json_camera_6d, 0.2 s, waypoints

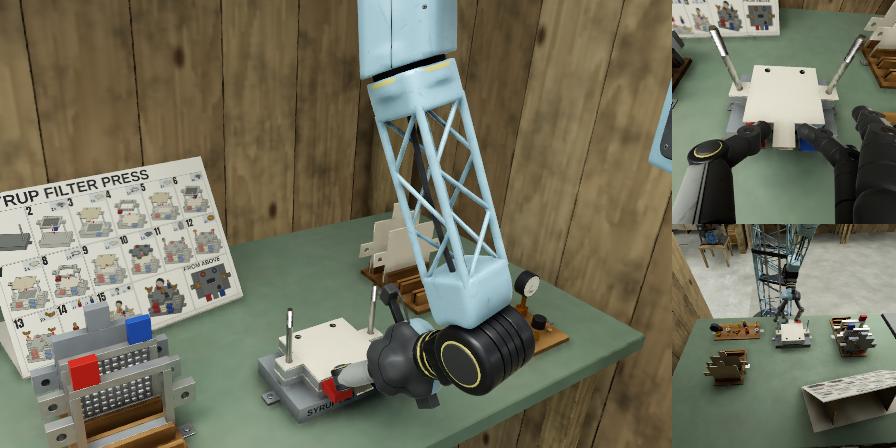R 41 217 873, -45 29 85, 84 -18 51, 34, tips 0 -29 174, 30 96 176, 0 28 178, -30 97 176. Base. Camera 1481, 6 -91 -40
{"arm": {"position": [0.041, 0.217, 0.873], "rotation": [-0.299, -0.940, 0.165, 0.844, -0.180, 0.506], "gripper": 0.034, "thumb": [0.000, -0.029, 0.174], "index": [0.030, 0.096, 0.176], "middle": [0.000, 0.028, 0.178], "ring": [-0.030, 0.097, 0.176]}, "base": [0.000, 0.000, 0.000]}

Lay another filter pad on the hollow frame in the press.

{"arm": {"position": [0.044, 0.190, 0.859], "rotation": [-0.312, -0.935, 0.171, 0.842, -0.188, 0.505], "gripper": 0.050, "thumb": [0.000, -0.038, 0.175], "index": [0.030, 0.117, 0.163], "middle": [0.000, 0.035, 0.178], "ring": [-0.030, 0.116, 0.165]}, "base": [0.000, 0.000, 0.000]}
